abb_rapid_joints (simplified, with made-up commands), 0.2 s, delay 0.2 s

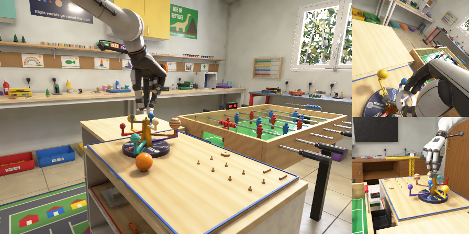R joints 3 13 103 24 45 -73, 655 58 975, 0 0 -100, 82 57 0, 38, tips 17 38 177, 35 94 179, 9 100 178, -14 61 79, -31 60 72. Torso joints 452. Base. Camera 292 -677 1101, 56 80 -21, 82 -57 2
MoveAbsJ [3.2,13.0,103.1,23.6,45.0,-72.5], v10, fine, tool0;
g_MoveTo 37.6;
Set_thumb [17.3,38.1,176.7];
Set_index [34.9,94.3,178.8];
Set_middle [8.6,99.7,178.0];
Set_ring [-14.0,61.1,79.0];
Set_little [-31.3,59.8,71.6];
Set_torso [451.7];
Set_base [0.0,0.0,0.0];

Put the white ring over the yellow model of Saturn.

MoveAbsJ [-8.6,15.3,102.2,21.9,38.8,-61.0], v300, fine, tool0;
g_MoveTo 22.6;
Set_thumb [23.6,66.6,167.9];
Set_index [32.2,78.9,174.5];
Set_middle [8.1,86.6,173.8];
Set_ring [-14.2,61.4,78.6];
Set_little [-30.8,59.8,71.7];
Set_base [0.1,-0.2,0.0];
